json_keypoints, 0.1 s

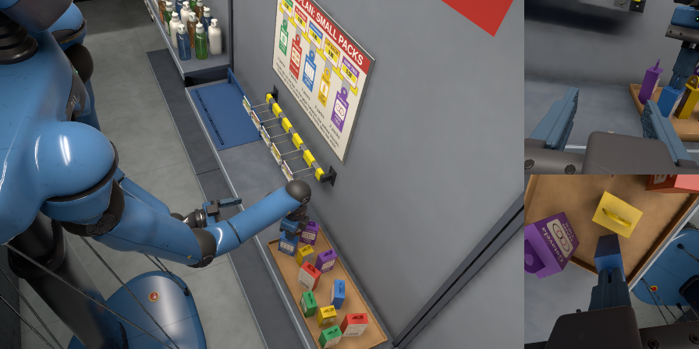R 567 -105 884, 0 0 -100, -73 -68 -1, 2. L 452 41 882, 99 -11 0, -11 -99 0, 74. Base. Camera 177 -697 1988, 28 59 -76, 93 -38 4
{"right": {"points": [566.4, -105.8, 1003.7, 575.0, -97.9, 883.7, 558.9, -112.7, 883.6]}, "left": {"points": [332.2, 53.3, 882.3, 446.5, -6.1, 881.7, 456.5, 87.3, 881.8]}, "base": [0.0, 0.0, 0.000]}

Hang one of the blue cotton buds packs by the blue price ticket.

{"right": {"points": [566.0, -106.5, 1007.8, 573.9, -99.1, 887.9, 558.9, -112.9, 887.8]}, "left": {"points": [332.1, 53.2, 882.3, 446.5, -6.2, 881.8, 456.4, 87.2, 881.8]}, "base": [0.0, -0.1, 0.000]}
